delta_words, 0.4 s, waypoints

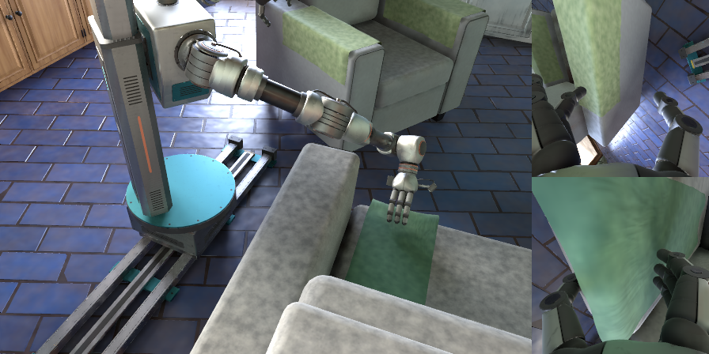R 429 1049 992, -19 71 -68, -37 -69 -62, 100, tips 0 -60 145, 23 59 147, 0 58 146, -23 59 146. L 54 723 1854, 51 82 26, -73 57 -37, 100, tips 0 60 145, 23 -102 129, 0 -58 147, -23 -102 129. Base. Camera 1476, 0 66 75, 100 0 0

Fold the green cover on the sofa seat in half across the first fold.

R right 2 up 5 away 2 tipaway 0 close 8t500504500i500495500m500494500r500494500 Lt500500500i500500500m500500500r500500500 B500500500
